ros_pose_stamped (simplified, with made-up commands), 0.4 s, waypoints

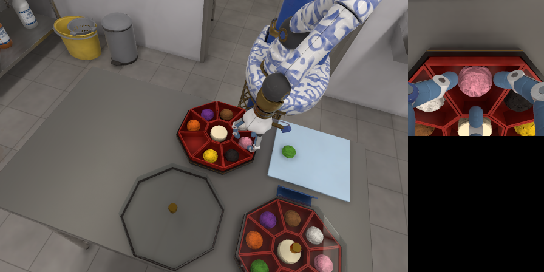R 421 -53 47, 1 -9 -100, 85 -52 6, 48, tips 0 -32 147, 28 16 147, -28 16 147. Base. Camera 937 -99 757, -55 -11 -83, -30 95 7
pose: {position: {x: 0.4212, y: -0.0531, z: 0.0469}, orientation: {x: 0.872, y: 0.488, z: -0.016, w: 0.042}}
gripper: {position: 0.0483}
thumb: {thumb_x: 0.0000, thumb_y: -0.0323, thumb_z: 0.1469}
index: {index_x: 0.0278, index_y: 0.0159, index_z: 0.1466}
middle: {middle_x: -0.0278, middle_y: 0.0160, middle_z: 0.1467}
base: {forward: 0.0000, left: 0.0000, turn_left: 0.000}

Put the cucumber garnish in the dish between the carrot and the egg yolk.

pose: {position: {x: 0.4160, y: -0.0144, z: 0.0691}, orientation: {x: 0.878, y: 0.477, z: -0.013, w: 0.032}}
gripper: {position: 0.0592}
thumb: {thumb_x: 0.0000, thumb_y: -0.0373, thumb_z: 0.1469}
index: {index_x: 0.0326, index_y: 0.0189, index_z: 0.1466}
middle: {middle_x: -0.0328, middle_y: 0.0190, middle_z: 0.1467}
base: {forward: 0.0000, left: -0.0001, turn_left: 0.000}
